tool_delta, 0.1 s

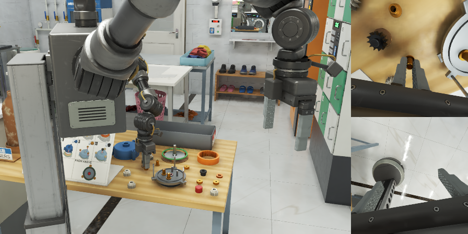R 222 259 649, 0 100 0, 26 0 -96, 110. L -130 721 1402, 1 100 0, 51 -1 -86, 13. Base. Camera 765, 0 33 94, 100 -1 0

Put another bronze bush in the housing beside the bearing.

R500500500 L530536467501499500487 B500500500
